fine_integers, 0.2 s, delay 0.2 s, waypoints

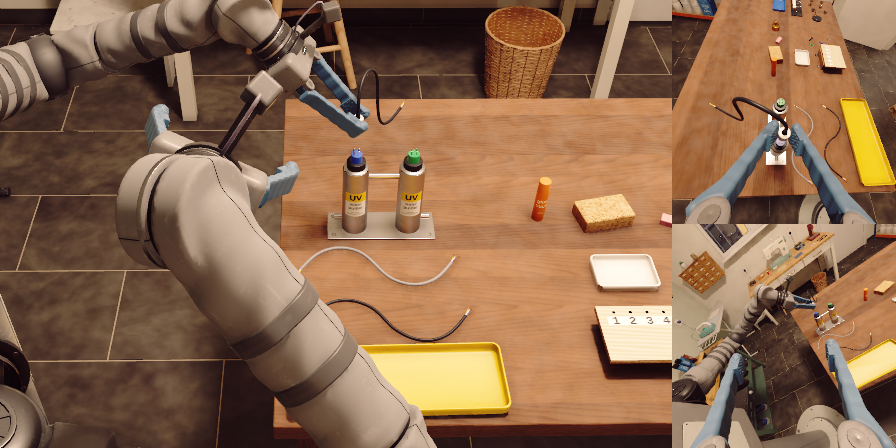R 345 -61 492, 42 76 -50, 70 -62 -36, 124. L 663 206 227, 56 -40 -73, -58 -81 0, 16. Camera 108 -701 1059, 35 62 -70, 87 -49 1
34515,-6054,49166,-21336,-7147,-9563,12400,66288,20617,22689,25993,-8329,10264,1650

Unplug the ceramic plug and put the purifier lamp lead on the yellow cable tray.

34507,-6060,49168,-21334,-7147,-9564,12400,64205,17572,28637,26004,-8335,10269,0
